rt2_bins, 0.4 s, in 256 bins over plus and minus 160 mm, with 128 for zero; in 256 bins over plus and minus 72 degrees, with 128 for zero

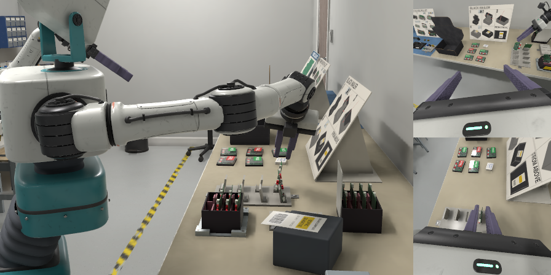R 630 49 112, 15 61 -78, 89 -42 -16, 20. L 264 387 316, 79 -5 -61, -6 -100 0, 128. Base. Camera 16 -1184 474, 30 93 -22, 95 -31 -2

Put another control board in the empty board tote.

0 128 128 125 128 128 128 216 128 128 128 128 128 128 0 128 128 128
